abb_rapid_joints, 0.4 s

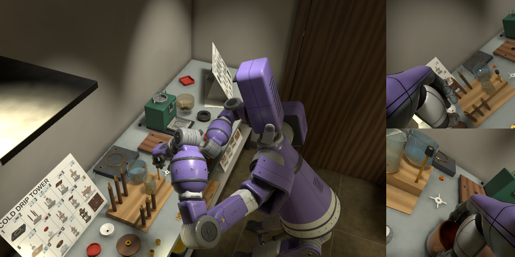R joints 99 34 -96 124 31 -97 107, 450 -68 63, 0 0 -100, 96 -26 0, 49, tips 15 14 124, 24 78 125, 6 78 125, -10 41 61. L joints 133 72 -60 125 92 -97 44, 419 251 401, 0 0 -100, -99 15 0, 15, tips 15 -32 124, 24 -62 126, 6 -62 125, -10 -40 66. Torso joints 389. Base. Camera -16 1030 1313, 30 -71 -64, -92 -39 1
T_ROB_R: MoveAbsJ [99.4,33.8,-96.4,124.5,30.9,-96.9,107.2], vmax, fine, tool0;
T_ROB_R: g_MoveTo 49.3;
T_ROB_R: Set_thumb [15.3,13.8,124.2];
T_ROB_R: Set_index [23.6,78.1,125.1];
T_ROB_R: Set_middle [6.2,78.0,124.9];
T_ROB_R: Set_ring [-9.8,40.6,60.8];
T_ROB_L: MoveAbsJ [133.3,72.0,-60.0,124.5,92.3,-96.7,44.2], vmax, fine, tool0;
T_ROB_L: g_MoveTo 15.4;
T_ROB_L: Set_thumb [14.7,-31.5,124.0];
T_ROB_L: Set_index [23.6,-62.1,125.6];
T_ROB_L: Set_middle [6.0,-61.8,125.1];
T_ROB_L: Set_ring [-9.9,-40.2,66.2];
Set_torso [388.7];
Set_base [0.0,0.0,0.0];

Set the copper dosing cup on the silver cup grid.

T_ROB_R: MoveAbsJ [107.2,37.5,-88.8,127.9,43.0,-101.8,104.1], vmax, fine, tool0;
T_ROB_R: g_MoveTo 34.5;
T_ROB_R: Set_thumb [16.2,28.4,122.2];
T_ROB_R: Set_index [22.6,69.6,124.1];
T_ROB_R: Set_middle [6.2,70.5,123.2];
T_ROB_R: Set_ring [-9.8,41.6,56.2];
T_ROB_L: MoveAbsJ [133.2,72.0,-60.1,124.6,92.2,-96.6,44.3], vmax, fine, tool0;
T_ROB_L: g_MoveTo 15.3;
T_ROB_L: Set_thumb [14.6,-31.7,124.0];
T_ROB_L: Set_middle [6.0,-61.7,125.0];
T_ROB_L: Set_ring [-9.9,-40.2,66.3];
